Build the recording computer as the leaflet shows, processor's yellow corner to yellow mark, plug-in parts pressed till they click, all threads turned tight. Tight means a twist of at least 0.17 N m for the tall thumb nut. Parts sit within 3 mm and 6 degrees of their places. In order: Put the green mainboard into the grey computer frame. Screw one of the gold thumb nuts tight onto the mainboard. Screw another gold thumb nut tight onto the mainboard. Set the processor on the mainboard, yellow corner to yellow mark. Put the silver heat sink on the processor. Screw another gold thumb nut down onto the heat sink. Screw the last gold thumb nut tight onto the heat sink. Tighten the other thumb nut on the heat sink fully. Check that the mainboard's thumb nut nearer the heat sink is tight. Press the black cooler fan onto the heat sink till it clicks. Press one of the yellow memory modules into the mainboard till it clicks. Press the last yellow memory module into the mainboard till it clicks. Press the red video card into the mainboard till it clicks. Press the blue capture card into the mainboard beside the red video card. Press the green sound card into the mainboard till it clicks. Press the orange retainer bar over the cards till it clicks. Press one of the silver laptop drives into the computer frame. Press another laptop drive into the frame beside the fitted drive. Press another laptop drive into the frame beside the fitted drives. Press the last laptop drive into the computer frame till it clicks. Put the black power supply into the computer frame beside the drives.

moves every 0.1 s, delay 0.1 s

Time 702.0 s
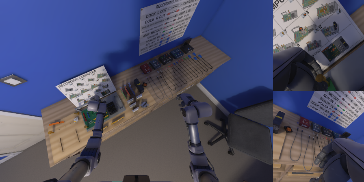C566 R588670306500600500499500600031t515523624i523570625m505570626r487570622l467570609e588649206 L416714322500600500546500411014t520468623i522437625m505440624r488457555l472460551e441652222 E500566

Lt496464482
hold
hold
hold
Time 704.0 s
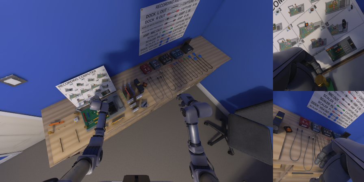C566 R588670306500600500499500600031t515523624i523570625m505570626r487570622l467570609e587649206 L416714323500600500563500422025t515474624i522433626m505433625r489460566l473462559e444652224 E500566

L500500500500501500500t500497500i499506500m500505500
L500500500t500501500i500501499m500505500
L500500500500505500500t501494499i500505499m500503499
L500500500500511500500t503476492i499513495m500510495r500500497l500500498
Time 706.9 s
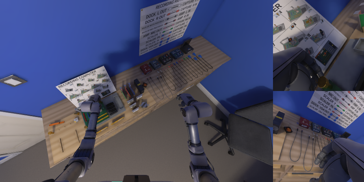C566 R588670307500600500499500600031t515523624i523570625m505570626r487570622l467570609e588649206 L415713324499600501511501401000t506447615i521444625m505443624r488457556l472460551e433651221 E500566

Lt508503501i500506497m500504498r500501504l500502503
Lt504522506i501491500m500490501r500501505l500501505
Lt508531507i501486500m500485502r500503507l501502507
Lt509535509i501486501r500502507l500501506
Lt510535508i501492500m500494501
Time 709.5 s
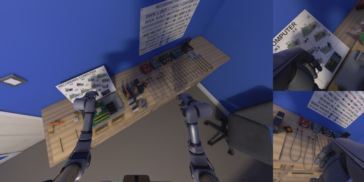C566 R588670306500600500499500600031t515523624i523570625m505570626r487570622l467570609e588649206 L416693323500600500510500401042t515486626i524418628m505440617r489460566l473462560e429651218 E500566

Lm500505476
Lm500502491
Lm500500495
hold
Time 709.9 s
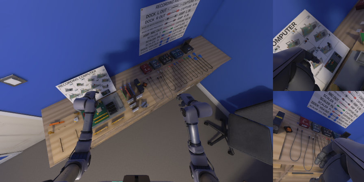C566 R588670306500600500499500600031t515523624i523570625m505570626r487570622l467570609e588649206 L416693323500600500510500401070t515512623i526396625m505456578r489460566l473462560e429651218 E500566

B499498504
Lm500500499 B498494518
B497487536
L500500500 B495481552
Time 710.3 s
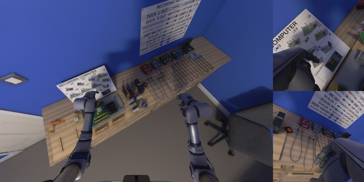C566 R587670307500600500498500600031t515523624i523570625m505570626r487570622l467570609e588649206 L415693322500600500511500401071t515512623i526395625m505456574r489460566l473462560e429651217 E500566

B494478561
B494477563
B495479557
B495484546
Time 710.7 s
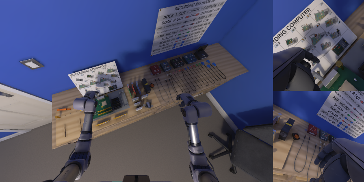C565 R583668306500600500497500600031t515523624i523570625m505570626r487570622l467570609e584647206 L410691319500600500513500401071t515512623i526395625m505456574r489460566l473462560e425649215 E500566

B497491527
hold
hold
hold
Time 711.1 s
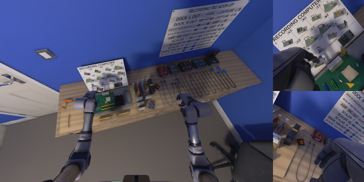C565 R584668305500600500499500600031t515523624i523570625m505570626r487570622l467570609e584647204 L412691321500600500510500401071t515512623i526395625m505456574r489460566l473462560e425649217 E500566

hold
hold
L497494500t500499500i499504501
L491489500500499500500t500496501i499508501
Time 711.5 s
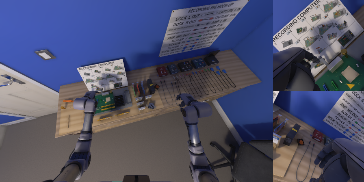C565 R584668305500600500499500600031t515523624i523570625m505570626r487570622l467570609e584647204 L412691321500600500510500401071t515512623i526395625m505456574r489460566l473462560e425649217 E500566

L475494500500497500500t500493501i499510501
L460504499500496500500t500491501i499510500
L449509499500495500500t500490501i499510496
L448510499500494500500t500490497i499510491
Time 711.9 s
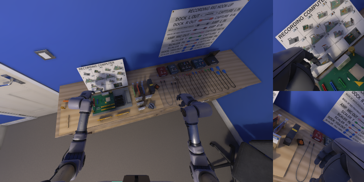C565 R584668305500600500499500600031t515523624i523570625m505570626r487570622l467570609e584647204 L402689321500600500514500401058t515505624i525407626m505456574r489460566l473462560e416646217 E500566

L449513499500494500500t500489492i499510487
L452516499500495500500t500489488i500504493
L461522500500496500500t500490487i500504494
L469529500500497500500t500496493i500503496
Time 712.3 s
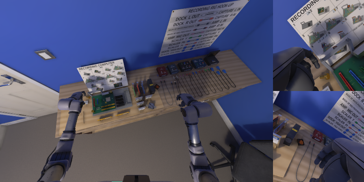C565 R584668305500600500499500600031t515523624i523570625m505570626r487570622l467570609e584647204 L381695321500600500522500402037t515490617i524420614m505456574r489460566l473462560e403640218 E500566

L480535499500498501500t500499499i500501500
L488536499501498501500t500496500i499505498m500500499r500500499l500500499
L495531500t500499498i500501499m500501500r500499500l500501500
L499522500t500497499i500502499r500500499
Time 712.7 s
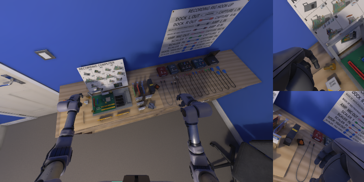C565 R584668305500600500499500600031t515523624i523570625m505570626r487570622l467570609e584647204 L370708321501600500525500403030t515485611i524423612m505456574r489460566l473462560e404640224 E500566

L501511500t500501498i500498499m500500501r500500501
hold
hold
Li500499500
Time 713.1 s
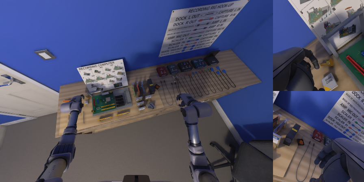C565 R584668305500600500499500600031t515523624i523570625m505570626r487570622l467570609e584647204 L370714321500600500526500403028t515484609i524424609m505457574r489460566l473463560e406640226 E500566

hold
Lr500500499
L500502500
L500508501
L500514502499501500500
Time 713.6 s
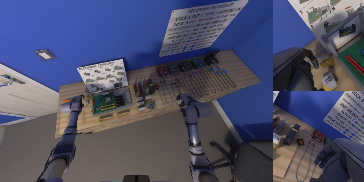C565 R584668305500600500499500600031t515523624i523570625m505570626r487570622l467570609e584647204 L370715321500600500526500403029t515484608i524423609m505457575r489460566l473463560e406640226 E500566

L500518502
L500518501500501500500
L501516500
L500513500
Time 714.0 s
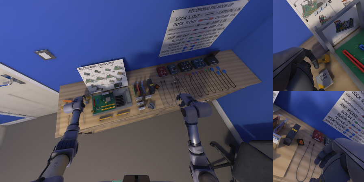C565 R584668305500600500499500600031t515523624i523570625m505570626r487570622l467570609e584647204 L370722321500600500524500403029t515484608i524423609m505457575r489460566l473463560e409640232 E500566

L500508501
hold
L500500500
Lt500499500i500501500
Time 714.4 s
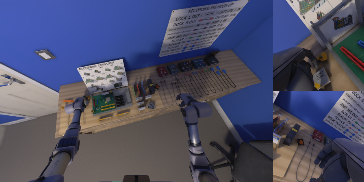C565 R584668305500600500499500600031t515523624i523570625m505570626r487570622l467570609e584647204 L370725321500600500524500403029t515484608i524423609m505457575r489460566l473463560e410640235 E500566

Lt500495500i499505500
hold
Lt500495500i499505500
Lt500496500i499505500
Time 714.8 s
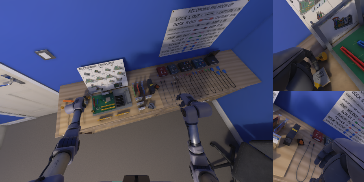C565 R584668305500600500499500600031t515523624i523570625m505570626r487570622l467570609e584647204 L370725321500600500524500403023t515480608i523427609m505457575r489460566l473463560e410640235 E500566

Li499505500
Lt500499500i500502500
Lm500500499
Lt501497499i500503499m500500497r500500498l500500498
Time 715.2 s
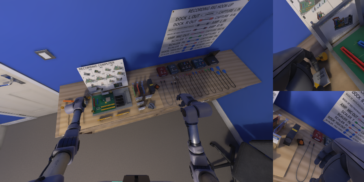C565 R584668305500600500499500600031t515523624i523570625m505570626r487570622l467570609e584647204 L370725321500600500524500403020t515478609i523431610m505456574r489460566l473463560e410640234 E500566

Lt501495498i500505497r500500497l500500497
Li500505498m500500497r500500497
Lt501493498i500507498m500500497r500500497l500500497
Lm500500497r500500497
Lm500500497r500500497l500500498
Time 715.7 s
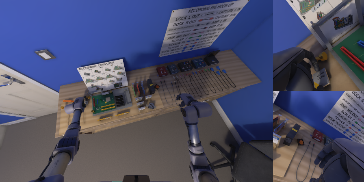C565 R584668305500600500499500600031t515523624i523570625m505570626r487570622l467570609e584647204 L370725321500600500524500403019t515478608i523431609m505456571r489460563l473463557e410640234 E500566

Lm500500497r500499497l500500498
L500499500
L500491500m500500497r500499498l500499498
L500479500
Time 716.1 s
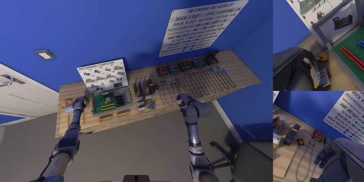C565 R584668305500600500499500600031t515523624i523570625m505570626r487570622l467570609e584647204 L370725321500600500524500403019t515478608i523431609m505456567r488459558l473463554e410640234 E500566

L501466500m500500497r500499498
L505459501m500499498l500499499
L512460502500499500500
L520466503
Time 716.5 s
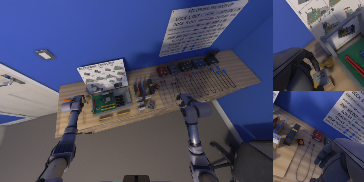C565 R584668305500600500499500600031t515523624i523570625m505570626r487570622l467570609e584647204 L371712321500600500524500403019t515477608i523431610m505456563r488458556l473462552e406640226 E500566

L530475505500498499500r500499499l500499499
L539483507500498499500
L548492508500497499500
L552498508500497500500
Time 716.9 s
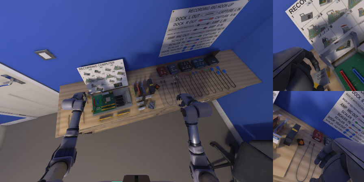C565 R584668305500600500499500600031t515523624i523570625m505570626r487570622l467570609e584647204 L383700323500600500527500404019t515477608i523431610m505455563r488457555l472460551e409643221 E500566

L554500508500497500500
L556501509500497500500
L554504508500497500500
L548507508499497500500
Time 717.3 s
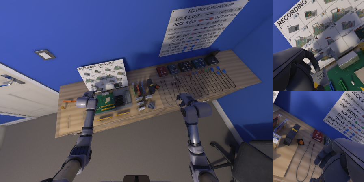C565 R584668305500600500499500600031t515523624i523570625m505570626r487570622l467570609e584647204 L406700326500600500532500405019t515477608i523431610m505455563r488457555l472460551e428648223 E500566

L541515506499497500500
L532523505
L522531503
L513534502
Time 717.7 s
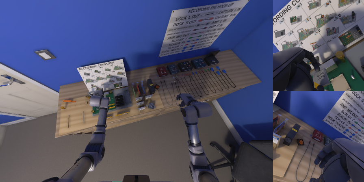C565 R584668305500600500499500600031t515523624i523570625m505570626r487570622l467570609e584647204 L423706329500600499535499406019t515477608i523431610m505455563r488457555l472460551e444650227 E500566

L506530501501499500500
L502521500
L500511499
hold
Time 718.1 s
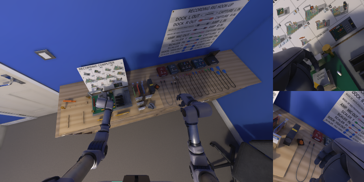C565 R584668305500600500499500600031t515523624i523570625m505570626r487570622l467570609e584647204 L427718330500600500536500407019t515477608i523431610m505455563r488457555l472460551e446649229 E500566

hold
L500500500
hold
L500501500501501500500
L499503500502502499500
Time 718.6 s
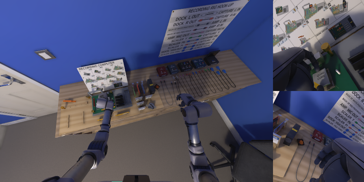C565 R584668305500600500499500600031t515523624i523570625m505570626r487570622l467570609e584647204 L427719329500600500536500407019t515477608i523431610m505455563r488457555l472460551e446649229 E500566

L499504500503502499500
L500503501503501499500
L501503500502501500500
L500505500
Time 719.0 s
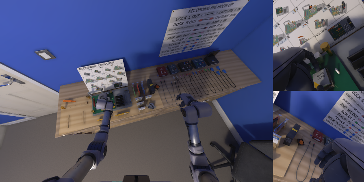C565 R584668305500600500499500600031t515523624i523570625m505570626r487570622l467570609e584647204 L427721330501600504534503406019t515477608i523431610m505455563r488457555l472460551e445649228 E500566

L500505500
hold
hold
L500501500
Lt502495499i500505498
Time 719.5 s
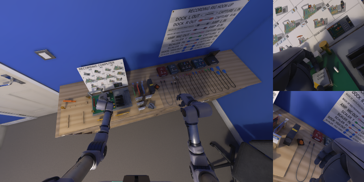C565 R584668305500600500499500600031t515523624i523570625m505570626r487570622l467570609e584647204 L427722330501600505533504406019t515477608i523431610m505455563r488457555l472460551e445649228 E500566

Lt501498499i500502499
Lt500501500i500499500
hold
Lt499502500i500498500
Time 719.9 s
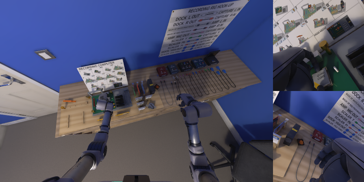C565 R584668305500600500499500600031t515523624i523570625m505570626r487570622l467570609e584647204 L427722329501600505533504406019t515478608i523431610m505455563r488457555l472460551e445649228 E500566

hold
Lt500502500i500497500
Lt500501500i500496500
L500499501
L500491501i500496501
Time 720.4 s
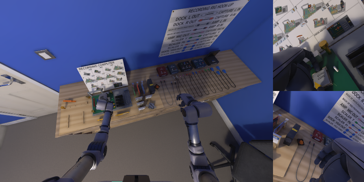C565 R584668305500600500499500600031t515523624i523570625m505570626r487570622l467570609e584647204 L427722329501600505533504406022t515480609i523430609m505455563r488457555l472460551e445649228 E500566

L499481501i500496501
L499469499m500500502r500501502l500501501
L499460496t501500500i500501500m500501506r500501505l500501504
L498454493m500500506r500501505l501502505
